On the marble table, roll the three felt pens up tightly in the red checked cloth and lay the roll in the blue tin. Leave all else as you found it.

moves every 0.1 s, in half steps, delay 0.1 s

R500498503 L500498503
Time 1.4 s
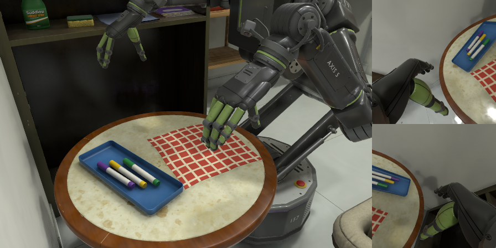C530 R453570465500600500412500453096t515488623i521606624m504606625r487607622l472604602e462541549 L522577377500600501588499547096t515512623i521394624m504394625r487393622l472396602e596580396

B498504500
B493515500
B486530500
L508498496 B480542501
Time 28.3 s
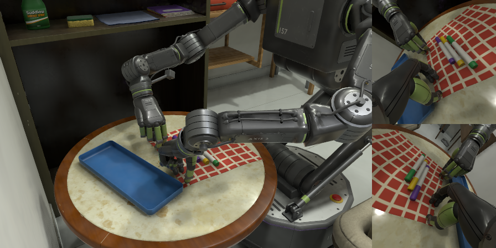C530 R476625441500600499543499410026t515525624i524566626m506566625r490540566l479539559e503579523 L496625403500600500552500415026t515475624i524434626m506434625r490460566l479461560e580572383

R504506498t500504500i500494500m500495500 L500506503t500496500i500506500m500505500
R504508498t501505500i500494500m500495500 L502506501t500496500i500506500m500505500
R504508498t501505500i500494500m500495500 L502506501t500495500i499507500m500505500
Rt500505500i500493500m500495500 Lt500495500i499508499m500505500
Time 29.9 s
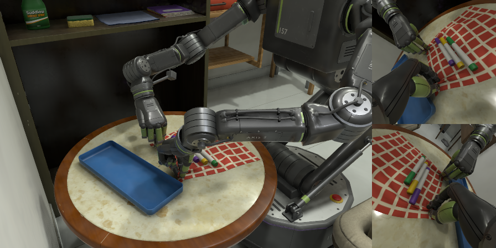C530 R477625439500600499543499410000t514539624i524548625m506553625r490540563l479539556e503579522 L496625404500600500552500415000t515457624i524443625m506444625r490460565l479461559e579572384

Rr500500497l500500498 Li498507498r500500497l501500497
R500498507r500500497l500500498 L504498498r500500497l501500497
R501484506l500500498 L506484499r500500497
R502472504r500501497l500501498 L507472500r500500497l500500498
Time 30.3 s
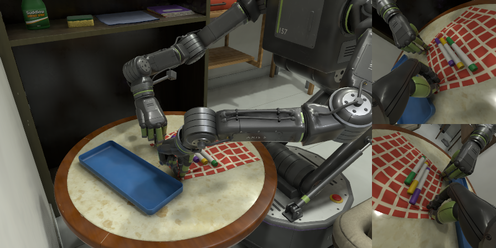C530 R477625439500600500543500410000t514539624i524548625m506553626r490540559l479540554e503580522 L496625404500600500552500415000t515457624i523444625m506444626r490460561l479461555e579572384

R504468505l500501498 L507468500r500499497l500500498
R503476507 L504478501l500499498
R499488504r500501499l500501499 L503488500r500499498
Ll500499499
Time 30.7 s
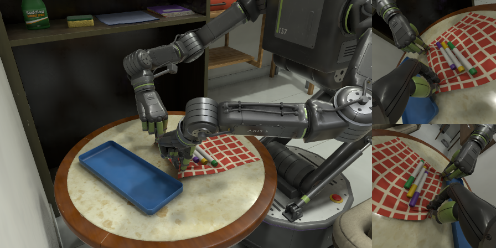C530 R478620440500600500543500410000t514539624i524548625m506553626r490541557l478541551e502578524 L496620405500600500552500415000t515457624i523444625m506444626r491459558l479460552e580571382

Rr499501499 Lr499499499l500499499
Rr499501499
Lr499499499l500499499
R502494504498500503500 L506496499496500505500r500499499
R509488509493500513500r500501500 L512490504492500511500r500498499
R515482513490500520500 L521484508489500519500
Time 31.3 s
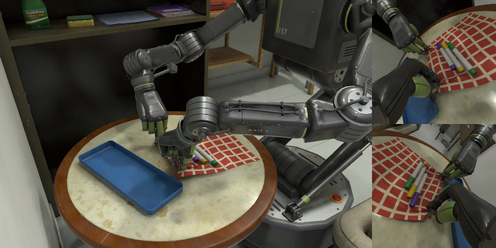C530 R478620440499600499543499410000t514539624i524548625m506553626r490542556l478542551e502579524 L496620405499600499552500415000t515457624i523444625m506445626r490458556l478459551e581571382

R523480516487500525500 L526480512487500525500
R526478519485500528500 L529478514485500528500
R528478520483500530500 L531478515483498530500
R529482518483500530500 L533482516483498530500
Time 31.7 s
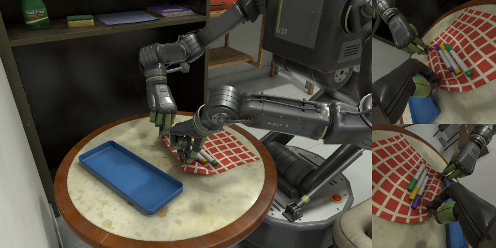C530 R482616442482598490544499410000t514539624i524548625m506553626r490543556l478542551e503583535 L501616407482598490552501414000t515457624i523444625m506445626r490457556l478459551e593572376

R529486518483502530500 L535486516483500530500
R530490519483502530500 L535490516483500530500
R529494521483500530500 L534494517483500530500
R528498520483500530500 L533500516485500528500
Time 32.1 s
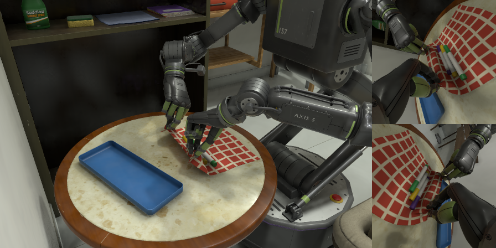C530 R487613445461589479544498410000t514539624i524548625m506553626r490543556l478542551e507587546 L507613410461589478552502415000t515457624i523444625m506445626r490457556l478459551e606574373

R526502519483500530500 L533504516485500528500
R527506517483502530500 L531508515483500530500
R526508519483502530500 L531510515483500530500
R524512518485500528500 L529514514482500529500
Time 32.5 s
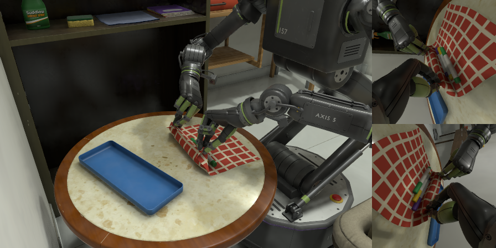C530 R493613448442575469544497411000t513539624i524548625m506553626r490543556l478542551e514592556 L512613413443576469552504414000t515457624i523444625m506445626r490457556l478459551e618577373

R523516516486500527500 L526518512483500527500
R518514513488500523500 L522518511486500522500
R513510509489502519500 L517514507490500517500
R507506507493502513500 L509508504493500513500
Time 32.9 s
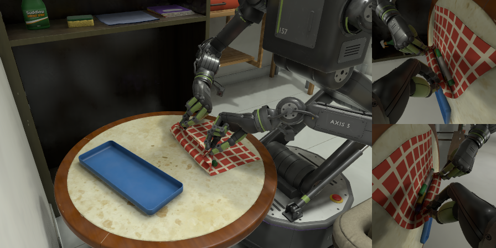C530 R497616450430560461546496411000t513539624i524548625m506553626r490543556l478542551e524598563 L517616416429559461551504414000t515457624i523444625m506445626r490457556l478459551e628584378

L504504501
hold
hold
Rt503512496i497494498m500494497l500500501 Lt501489496i499505498m500507497r500500501l500500501
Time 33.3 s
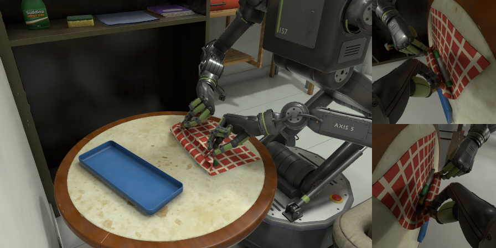C530 R498617451426555460546496411000t513539624i524548625m506553626r490543556l478542551e527600564 L518617417426554460550505414000t515457624i523444625m506444626r490457556l478459551e632586381

Rt502502498i500506501m500502498r500498504 Lt500500498i500498499m500500498r500501502l500500503
Rt502491500i500514501m500511499r500496506l500499504 Lt500512500i500491500m500491499r500501505l501502507
Rt502487501i501518501m500514500r500499505l501498505 Lt499517501i500490501m500489500r500502505l500502504
Rt501487501i500515499r500500503 Lt499516501i500491501m500490501l500501502
Rt500494500i500508499r500500502 Lt500508500i500496500r500500502l500500502
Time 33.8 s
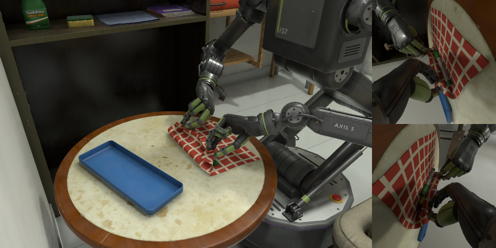C530 R498617451426555460545496411019t515530624i524563626m507565625r490540562l478540556e527600565 L519617416426554460550504414019t515469624i523435626m506435625r490459561l478460556e632586381

Rr500500502l500500502 Lr500500502
Rr500500502 Lr500500502
R503498502501500496500t500496500i500504500m500504500r500500502l500500502 L506496502501500496500t500504500i500496500m500496500r500500502l501500501
R510492510505500489500r500500502 L515492503505500489500r500500502l501500501
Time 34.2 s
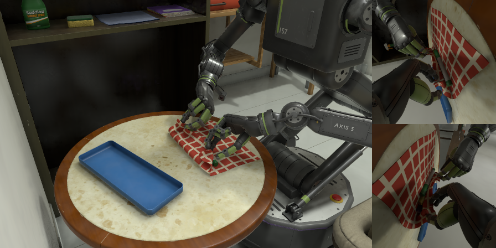C530 R498617451426555460545496411027t515526624i524568625m507568625r490540564l478540558e527600565 L519617416427555460550504414027t515474624i523432625m506432625r490459564l478460558e632586381

R515488516509500484500 L519488504510500483500
R517488517511498481500 L523486506511500481500r500501501
R516488519511498478500l501499501 L525488506511500478500r500501501
R518488520511500478500 L525488506511500478500
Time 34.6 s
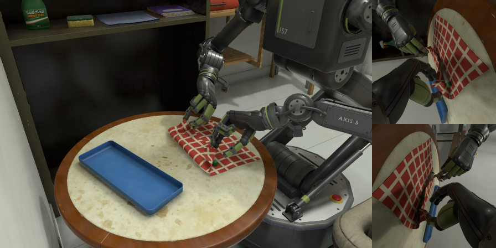C530 R502615454434566464545496411034t515523624i524571625m507572626r490540566l478540559e524597565 L524616418434566464551504414034t515478624i523429625m506428625r490459565l479460559e631581377

R519490518514500478500 L524490508511500478500
R521494515515498476500 L523494509513502475500
R524496515514498473500 L522496511514502473500
R525500516515498472500 L523498512515502472500
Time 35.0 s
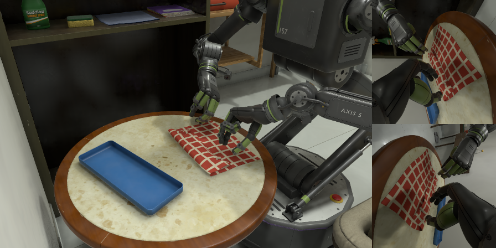C530 R507614458447579471545497411034t515523624i524571625m507572626r490540566l479539560e519593565 L529615419447579471551502414034t515478624i523429625m506428625r490460566l479460559e629575373

R525500516515498472500 L525500513515502472500
R527500514517498470500 L523502512515502472500
R527502514518498471500 L522502514517502470500
R527502514517496473500 L522502514515502469500e479488492
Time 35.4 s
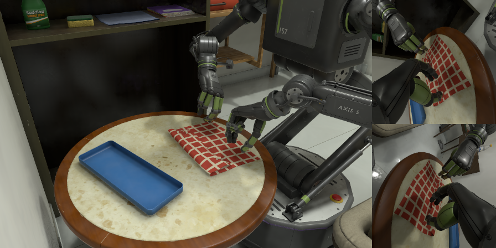C530 R513615462466592480546498411034t515523624i524571625m507572626r490540566l479539560e515591563 L535615423465592481550502413034t515478624i523428625m506428625r490460566l479460559e626572371

R527502514517496470500 L524500515515502469500
R525502516517498470500 L524500515517502470500
R525502516515498472500 L522502514515502472500
R525502513514498473500 L522502511514502473500
